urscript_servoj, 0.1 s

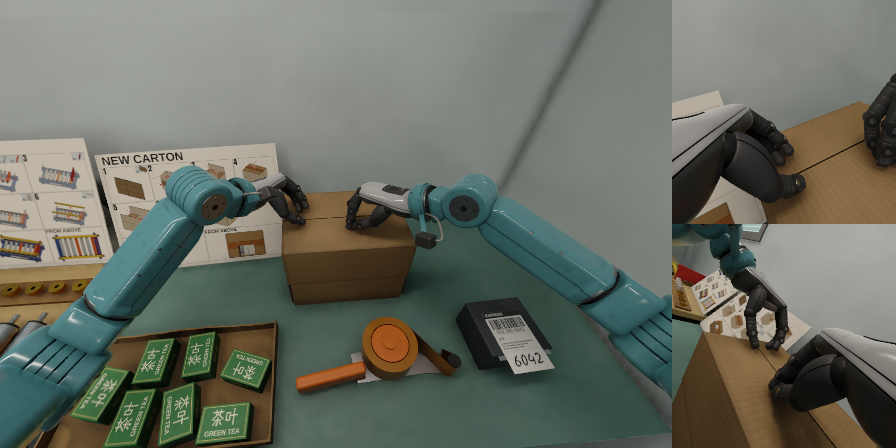R joints 58 35 -52 100 70 -43 4, 550 -35 209, 10 46 -88, 65 64 41, 0, tips 14 45 123, 21 50 125, 5 50 125. L joints 47 24 -34 103 37 -67 52, 586 73 211, 10 -56 -83, -99 0 -12, 25, tips 15 -26 124, 21 -68 125, 4 -63 124. Torso joints 293. Base. Head 0 44. Camera 155 0 592, 72 0 -69, 0 -100 0
servoj([1.0054, 0.6067, -0.9153, 1.7386, 1.2214, -0.7475, 0.0616]) # right
rq_move(255) # right
set_thumb([0.014, 0.045, 0.123]) # right
set_index([0.021, 0.050, 0.125]) # right
set_middle([0.005, 0.050, 0.125]) # right
servoj([0.8249, 0.4235, -0.5897, 1.8002, 0.6494, -1.1621, 0.9020]) # left
rq_move(189) # left
set_thumb([0.015, -0.026, 0.124]) # left
set_index([0.021, -0.068, 0.125]) # left
set_middle([0.004, -0.063, 0.124]) # left
set_torso([0.293])
set_base([0.000, 0.000, 0.0000])
set_head([-0.0001, 0.7679])

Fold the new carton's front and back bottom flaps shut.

servoj([1.0046, 0.6061, -0.9175, 1.7368, 1.2228, -0.7507, 0.0626]) # right
set_thumb([0.018, 0.067, 0.112]) # right
set_index([0.019, 0.033, 0.117]) # right
set_middle([0.005, 0.043, 0.121]) # right
servoj([0.8155, 0.4045, -0.5910, 1.8231, 0.5899, -1.2014, 0.9709]) # left
rq_move(131) # left
set_thumb([0.015, -0.016, 0.124]) # left
set_index([0.021, -0.076, 0.125]) # left
set_middle([0.003, -0.080, 0.126]) # left
set_head([0.0012, 0.7676])
